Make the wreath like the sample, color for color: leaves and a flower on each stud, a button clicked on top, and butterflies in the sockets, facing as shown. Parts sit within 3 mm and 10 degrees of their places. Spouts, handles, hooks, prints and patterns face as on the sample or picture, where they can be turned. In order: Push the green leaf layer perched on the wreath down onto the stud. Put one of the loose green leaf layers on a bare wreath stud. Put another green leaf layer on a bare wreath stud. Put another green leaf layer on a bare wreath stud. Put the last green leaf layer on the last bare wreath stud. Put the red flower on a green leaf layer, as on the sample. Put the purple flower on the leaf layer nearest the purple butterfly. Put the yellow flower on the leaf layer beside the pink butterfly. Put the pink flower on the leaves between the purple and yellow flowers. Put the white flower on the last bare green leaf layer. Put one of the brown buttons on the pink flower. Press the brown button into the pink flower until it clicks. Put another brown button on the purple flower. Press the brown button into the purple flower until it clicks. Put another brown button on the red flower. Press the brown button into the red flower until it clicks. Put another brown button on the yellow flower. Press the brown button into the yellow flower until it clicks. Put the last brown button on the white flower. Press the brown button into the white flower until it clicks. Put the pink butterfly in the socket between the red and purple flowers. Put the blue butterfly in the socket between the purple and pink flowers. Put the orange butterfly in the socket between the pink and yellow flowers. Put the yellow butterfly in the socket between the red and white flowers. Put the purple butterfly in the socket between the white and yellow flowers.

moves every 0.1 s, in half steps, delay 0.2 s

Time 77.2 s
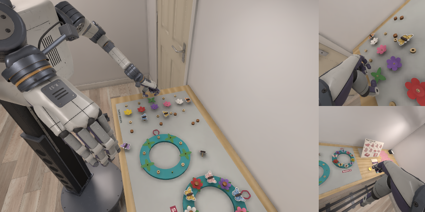C543 R464575305500600500587500450096t515488623i521606624m504606625r487607622l472604602e397553251 L485689475500600499402500478023t516480606i517427608m507456574r490460566l478461560e404599514

L501526498502502501500
L503550499
L503552499501502498500
L503534499
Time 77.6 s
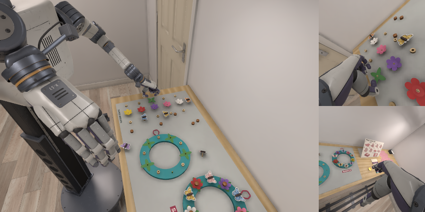C543 R464575305500600500587500450096t515488623i521606624m504606625r487607622l472604602e398552251 L485690475500600500402500478023t516480606i517427608m507456574r490460566l478461560e404600514

L500516500
hold
hold
L500500500
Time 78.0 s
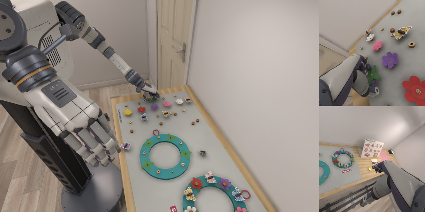C543 R464575305500600500587500450096t515488623i521606624m504606625r487607622l472604602e398553251 L485698474500600500402500479023t516480606i517427608m507456574r490460566l478461560e403606510

hold
Lt501495500i501505500
hold
Li501505500
Lt500498500i500504500
Lt500498500i500503500
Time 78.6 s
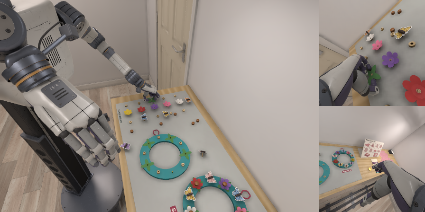C543 R464575305500600500587500450096t515488623i521606624m504606625r487607622l472604602e398553251 L485698475500600500402501479018t517476606i517430608m507456574r490460566l478461560e402606510

Lt500503500i500501500
Lt500501500i500502500m500500499r500500499l501500499
Lr500499498l501500498
Lt500499500m500500498
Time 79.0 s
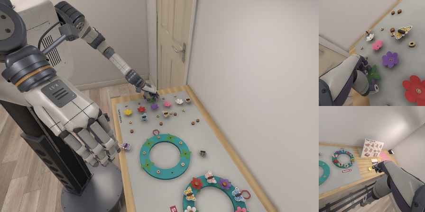C543 R464575305500600500587500450096t515488623i521606624m504606625r487607622l472604602e398553251 L485698475500600500402501479014t517474606i517434608m507456574r490460566l478461560e402606510

L500498500t500496500i500499500m500500501r500500501l500500501
L500496500t500499499i500502499m500500501r500500501l500500501
L500492500i500501499m499500500r499500500l500501500
L500484500m500500498r500500498l500500498
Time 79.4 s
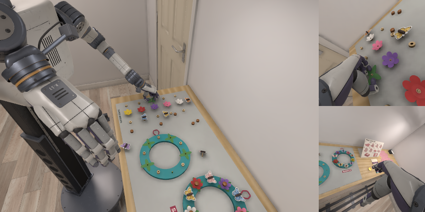C543 R464575305500600500587500450096t515488623i521606624m504606625r487607622l472604602e398553251 L485698475501600500402501479013t517474606i517435608m507456573r490460565l479461559e402606510

L500472500i500502500
L501458490t500499501
L505444470500504500500i500501500e520472517
L513446441500508500500
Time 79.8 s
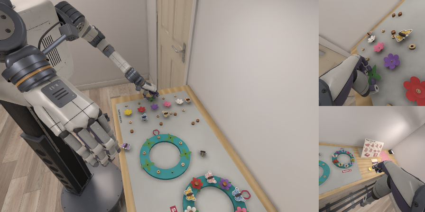C543 R464575305500600500587500450096t515488623i521606624m504606625r487607622l472604602e398553251 L485694475501600500402501479013t517474605i518436607m506456572r490460564l479461557e402604511

L521462410499510502500i500501500
L524482386499512502500
L527494378500514500500
L527500378500516500500
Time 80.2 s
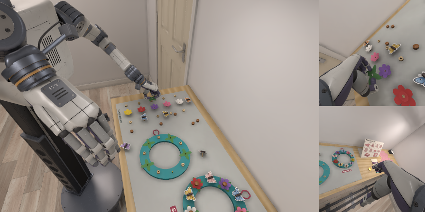C543 R464575305500600500587500450096t515488623i521606624m504606625r487607622l472604602e398552251 L488685462500600500401500484012t517473607i518436608m507456571r490460564l479461557e407603512

L526500380500518500500m500500501l500500501
L525500378500520500500r500500501e547562433
L525500378500520500500
L527500378500520500500
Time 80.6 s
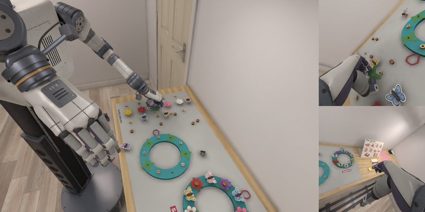C543 R464575305500600500587500450096t515488623i521606624m504606625r487607622l472604602e398552251 L493685438500600501400500495012t517473607i518437608m507456572r490460564l479461558e414618500

L526500380498520499500m500500501
L526498380498522499500
L524498380500522500500
L526500380500520500500e552526416
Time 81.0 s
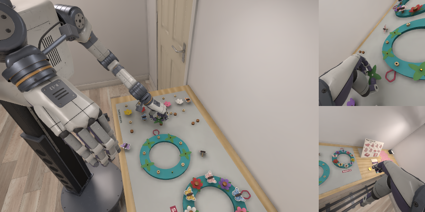C543 R464575305500600500587500450096t515488623i521606624m504606625r487607622l472604602e398553251 L499685414500600500400500509012t517473607i518437608m507457573r490460564l478461558e423628485

L525500378500520500500
L527500378498520499500
L524500380497518501500
L523500381498518499500
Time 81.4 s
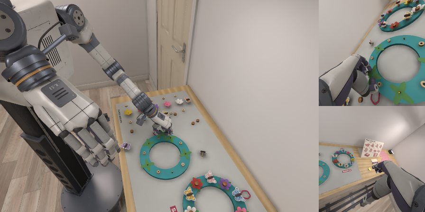C543 R464575305500600500587500450096t515488623i521606624m504606625r487607622l472604602e398553251 L504685390500600501403500523012t517473607i518437608m507457573r490460565l478461558e434634468

L526498380500516500500
L526500380500516500500
L525504382500514500500e541484400
L520512399498510499500e533482412
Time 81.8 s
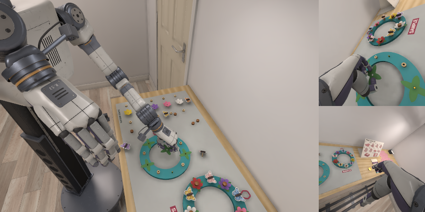C543 R464575305500600500587500450096t515488623i521606624m504606625r487607622l472604602e398553251 L509685366500600500406499535012t517473607i518437608m507457573r490460565l478461558e442635449

L515522427498506499500
L508522456
L504512482
hold
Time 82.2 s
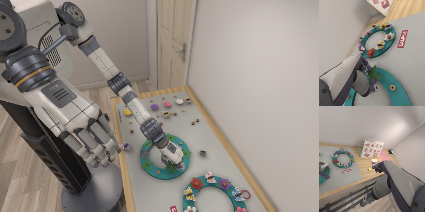C543 R464575304500600500587500450096t515488623i521606624m504606625r487607622l472604602e398553251 L512687349499600500409499540012t517473607i518437608m507457573r490460565l478461558e449632431

hold
hold
L504524501
L508544502500498500500
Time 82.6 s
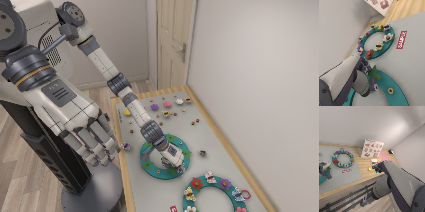C543 R464575305500600500587500450096t515488623i521606624m504606625r487607622l472604602e398553251 L513688347500600500409500541012t517473607i518437608m507457573r490460565l478461558e449632429

L506546502
L503530499
hold
L500506500
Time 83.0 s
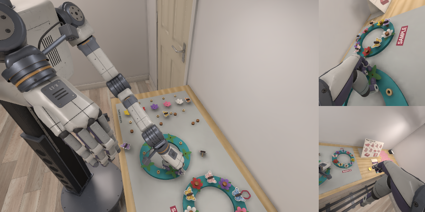C543 R464575305500600500587500450096t515488623i521606624m504606625r487607622l472604602e398553251 L514695347500600500408500540012t517473607i518437608m507457573r490460565l478461558e448632427

hold
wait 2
L500498500t500501500i500499500r500500501l500500501
Lt498505500i499494500m500500501
L500496500t499508501i499488500
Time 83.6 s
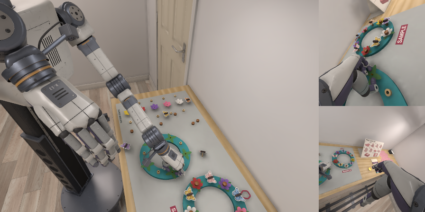C543 R464575305500600500587500450096t515488623i521606624m504606625r487607622l472604602e398553251 L514697347500600500408500540012t517473607i518437608m507457573r490460565l478461558e448632426

L500494500t498508501i498487500r500500501
L500476500t499506500
L499458504
L491448520500496500500t501502499
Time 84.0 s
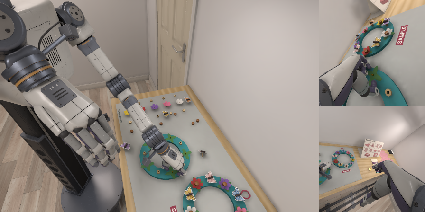C543 R464575305500600500587500450096t515488623i521606624m504606625r487607622l472604602e398553251 L514696347500600500408500540024t516481607i516426608m507457574r490460566l478461559e448632426

L481450544500494500500
L468464574500490500500e478518575
L461480595502486501500e467520590
L456494605502482501500e457518593
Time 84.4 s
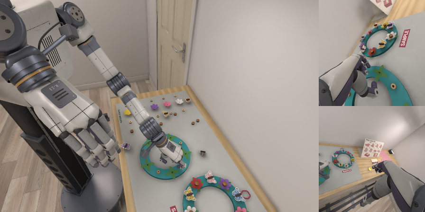C543 R464575304500600500587500450096t515488623i521606624m504606625r487607622l472604602e397553251 L512686352500600500407500537029t516484607i516422608m507457574r490460566l478461559e447633432

L457498608500480500500
L455500607500478500500
L455500607500476500500
L455502607501476503500
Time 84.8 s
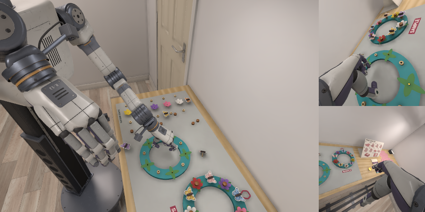C543 R464575305500600500587500450096t515488623i521606624m504606625r487607622l472604602e397553251 L503684373500600500403500526029t516484607i516422608m507457574r490460566l478461559e439637450

L456502610501474503500
L455502607502474501500
L455500607500474500500e443480578
L456500605500474500500e446474577
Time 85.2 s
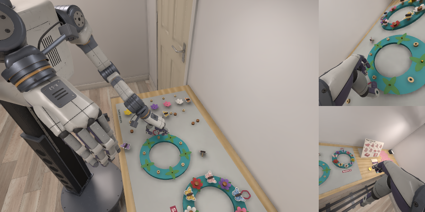C543 R464575305500600500587500450096t515488623i521606624m504606625r487607622l472604602e397553251 L494684394500600500400500509029t516484607i516422608m507457574r490460566l478461559e427637466

L456500605500474500500
L455502607502476501500
L455502607502476501500
L455502607502478501500
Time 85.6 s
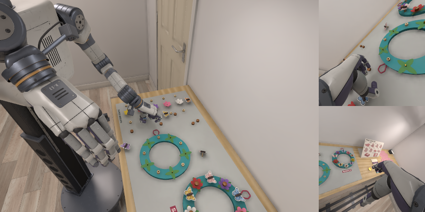C543 R464575305500600500587500450096t515488623i521606624m504606625r487607622l472604602e397553251 L485684415500600499400500491029t516484607i516422608m507457574r490460566l478461559e415632481

L456502605500480500500e451440573
L457504606500482500500
L460508598500484500500
L467518578502490501500
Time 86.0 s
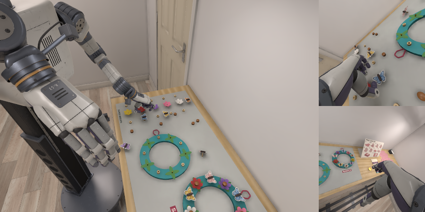C543 R464575305500600500587500450096t515488623i521606624m504606625r487607622l472604602e397553251 L476684436500600499403500477029t516484607i516422608m507457574r490460566l478461559e404622496

L478524550502494501500
L490518526
hold
hold
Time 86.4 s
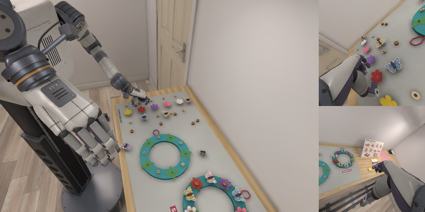C543 R463575305500600500587500450096t515488623i521606624m504606625r487607622l472604602e397553251 L470688450500600500405500470029t516484607i516422608m507457574r490460566l478461559e397612505

hold
hold
L501524498
L503544497
L503546497
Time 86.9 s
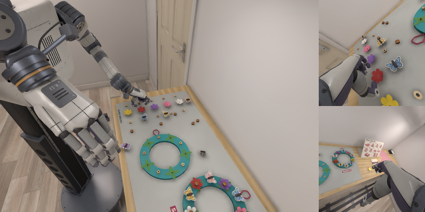C543 R464575305500600500587500450096t515488623i521606624m504606625r487607622l472604602e398553251 L470688451500600500405500470029t516484607i516422608m507457574r490460566l478461559e397612505

L503532499498502499500e502510492
L500516500e504502499
Le504500501
hold
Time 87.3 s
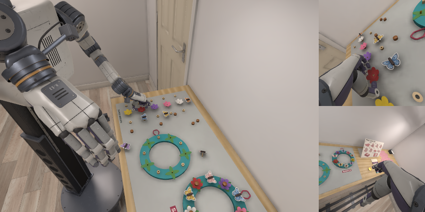C543 R464575305500600500587500450096t515488623i521606624m504606625r487607622l472604602e398553251 L470696450500600500405500470029t516484607i516422608m507457574r490460566l478461559e396616502

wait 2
Lt500495500i500504500
hold
Li501505500
Lt500500499i500501499
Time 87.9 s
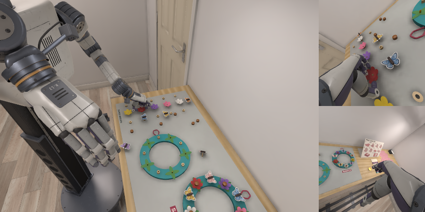C543 R464575305500600500587500450096t515488623i521606624m504606625r487607622l472604602e398553251 L470696450500600499404500471028t516483607i516423608m507457574r490460566l478461559e396616502

Lt500500499i500501499m500500499r500500498l501500499
Li500501499m500500498l501500498
L500490500m500500497r500500497
L500468500i500501500
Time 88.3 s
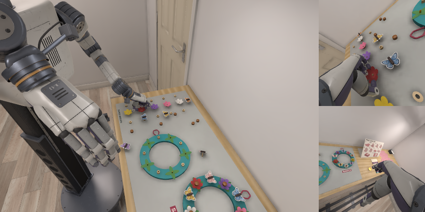C543 R464575305500600500587500450096t515488623i521606624m504606625r487607622l472604602e398553251 L470696450500600499404500471023t516480606i516426607m507457574r490460566l478461559e396616502

L502450488m500500502r500500502l500500502
L505444466500502500500i500501500m500500501r499500501l500500501
L508452435500508500500r499499500e523524480
L514468406500512500500m500500498l500500498e531548455
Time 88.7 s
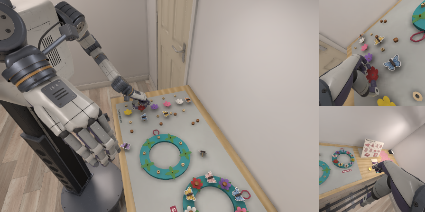C543 R464575305500600500587500450096t515488623i521606624m504606625r487607622l472604602e398553251 L471691450500600499404500471022t516480606i517427607m507457571r491460564l479461558e397614504

L518484384500516500500i500501500r500499498e534566433
L518494378500518500500e534570421
L516500377500520500500t500499500e537564417
L516500379500520500500m500500499e540556416
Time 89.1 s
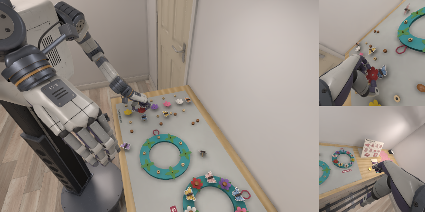C543 R464575305500600500587500450096t515488623i521606624m504606625r487607622l472604602e398553251 L473684433500600500403500477022t516480606i517428607m507457571r490459564l479460557e402622496

L516500379500522500500i500502500e540550414
L516500377500522500500e543544413
L517500375500522500500
L519500376500522500500
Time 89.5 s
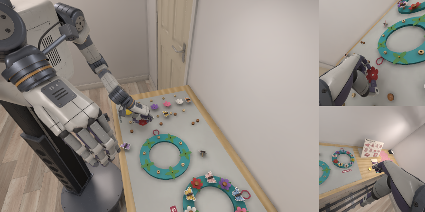C543 R464575305500600500587500450096t515488623i521606624m504606625r487607622l472604602e398553251 L476684412500600500401500489022t516479606i517428607m507457570r490459563l479461557e409634480

L518498378498522499500
L516500379498520499500
L516502379500518500500e543510407
L515504381500516500500e543504405
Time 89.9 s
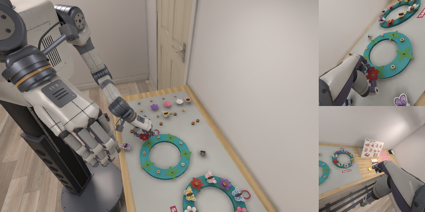C543 R464575305500600500587500450096t515488623i521606624m504606625r487607622l472604602e398553251 L480684385500600500400500506022t516479606i517428608m507457570r490459563l479461557e418640461

L514510397500512500500
L509522425498508499500
L506522454
L502514482
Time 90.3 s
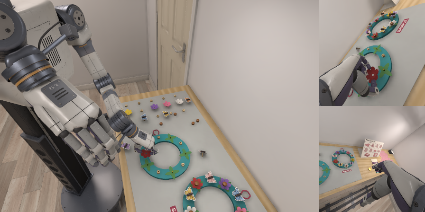C543 R464575305500600500587500450096t515488623i521606624m504606625r487607622l472604602e398553251 L483685362500600501401500517022t516479606i517428608m507457570r490459563l479461557e425642443

hold
hold
hold
L502518501
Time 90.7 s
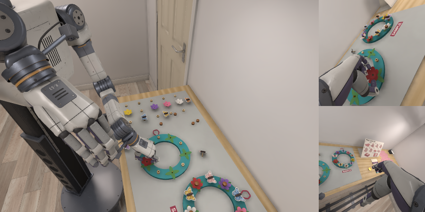C543 R464575305500600500587500450096t515488623i521606624m504606625r487607622l472604602e398553251 L484688356500600500402500519022t516479606i517428608m507457570r490459563l479461557e426641438

L504536499
L503538499
L502528501
L500514500
